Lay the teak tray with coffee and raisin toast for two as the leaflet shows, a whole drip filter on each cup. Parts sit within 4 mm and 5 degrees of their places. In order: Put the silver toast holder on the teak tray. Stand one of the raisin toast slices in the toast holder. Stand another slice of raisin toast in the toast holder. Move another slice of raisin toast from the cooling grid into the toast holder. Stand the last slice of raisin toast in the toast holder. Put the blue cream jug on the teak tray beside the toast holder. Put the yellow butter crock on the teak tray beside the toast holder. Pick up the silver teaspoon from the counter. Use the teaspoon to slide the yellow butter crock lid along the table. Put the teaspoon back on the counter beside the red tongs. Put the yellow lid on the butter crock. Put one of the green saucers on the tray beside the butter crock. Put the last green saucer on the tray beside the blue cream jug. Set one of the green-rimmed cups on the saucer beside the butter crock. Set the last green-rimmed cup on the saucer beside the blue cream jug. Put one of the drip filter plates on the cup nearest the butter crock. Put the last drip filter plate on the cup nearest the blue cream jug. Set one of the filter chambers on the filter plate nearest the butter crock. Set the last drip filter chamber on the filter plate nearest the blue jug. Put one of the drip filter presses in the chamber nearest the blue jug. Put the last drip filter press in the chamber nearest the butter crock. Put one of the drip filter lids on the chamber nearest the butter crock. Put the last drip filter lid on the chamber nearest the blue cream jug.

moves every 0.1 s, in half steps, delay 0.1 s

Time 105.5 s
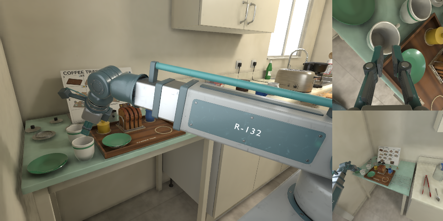C519 R432567392452577541508457590014e481528356

R437560416565452479500
R440578419560452477500
R448582431552458478500
R463572447538468482500
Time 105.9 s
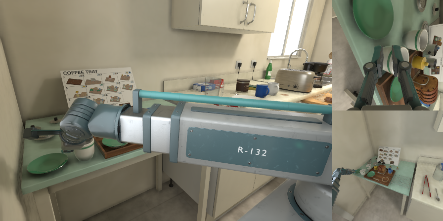C519 R419577376446562557475423560014e475542338

R478550467523480488500
R490528484
hold
hold
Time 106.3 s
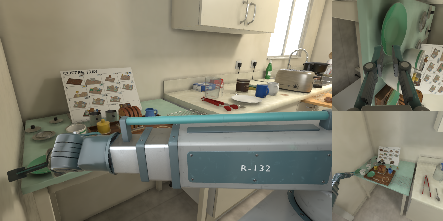C519 R414587369442556560461417541014e472553331

hold
R493508511
R484520520
R476528528
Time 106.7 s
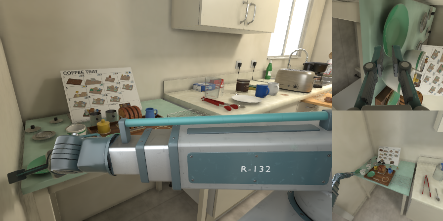C519 R414589370442556559461417540014e471554332

R474530528
R478526522
R484520516
R491510510
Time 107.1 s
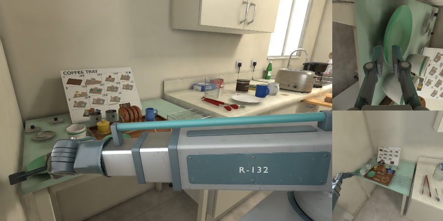C519 R409594374442556559461417540014e467558336

hold
hold
R500500500500500500486
hold
hold
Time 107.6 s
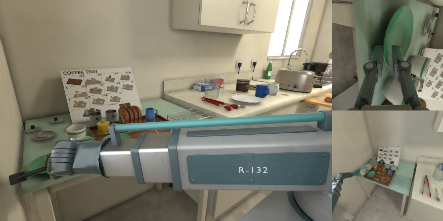C519 R409594375442556559461417540014e466559337

hold
hold
hold
hold
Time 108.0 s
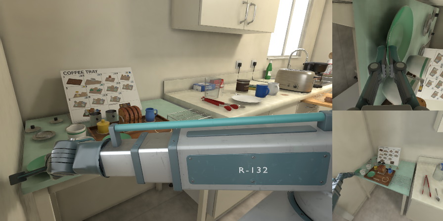C519 R409594375442556559461417540003e466559337

hold
R499488498
R498474501
R494456513
R491442529
R486418551
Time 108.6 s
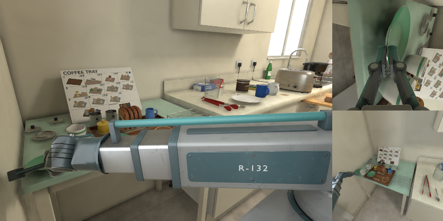C519 R408591375443556559461417540003e465556337

R489396572
R503384588501502502500
R520384595503504501500
R544392597503510501500
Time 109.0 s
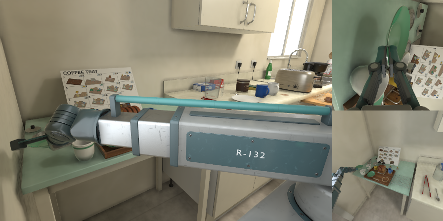C519 R407575386443557559460418541003e464542346

R566402598503518501500
R587418597503528501500
R601430594503538501500
R613446592503546501500
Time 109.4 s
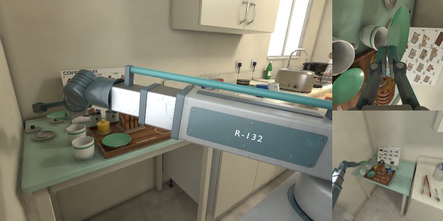C519 R417557403448557564464417544003e469528358

R620460589501552502500
R628478587500556500500
R633492585502560499500
R637510577502562499500
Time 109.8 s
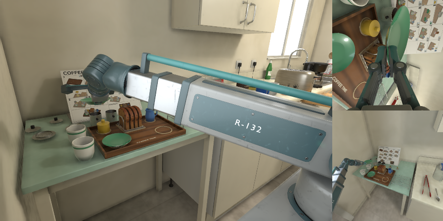C519 R437549419468556576479417552003e477522365

R638528573502562499500
R635548565502562499500
R629564559502560499500
R620584551502558499500
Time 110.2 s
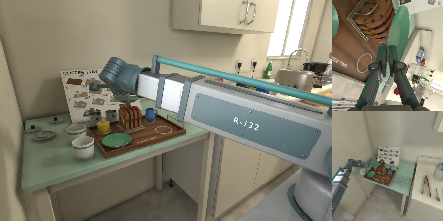C519 R461553432498556583498417556003e483525372

R611598544500552500500
R597610536500546500500
R586610529500540500500
R564594520500532500500
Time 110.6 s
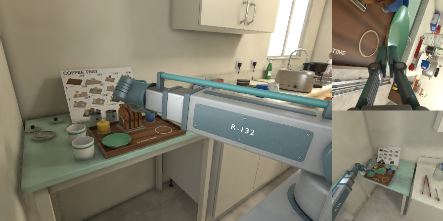C519 R481569440524556579516417554003e488538381

R544570512500522500500
R525540506500512500500
hold
hold
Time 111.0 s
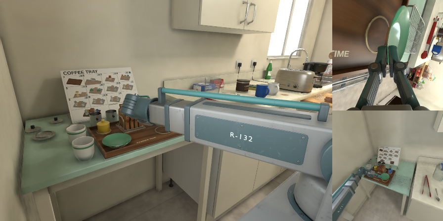C519 R490582443535556575524417551003e490549385

hold
hold
R498520501
R500540500
R500550500
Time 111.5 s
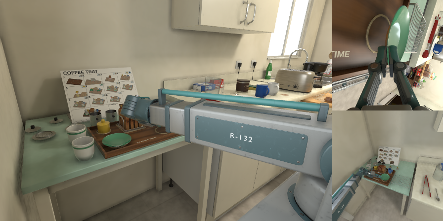C519 R490584443536556575524417551003e490550386

R500542500
R500526500
hold
hold
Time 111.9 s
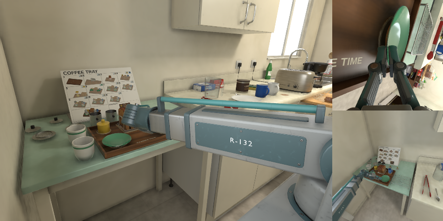C519 R490591443536556575524417550003e489556386

hold
R500502500500500500510
R500500500500500500508
hold
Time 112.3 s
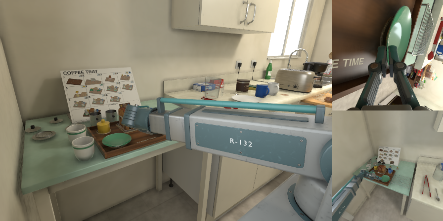C519 R490592443536556575524417550003e489557386

R500500500
hold
hold
R499498498
R493490486
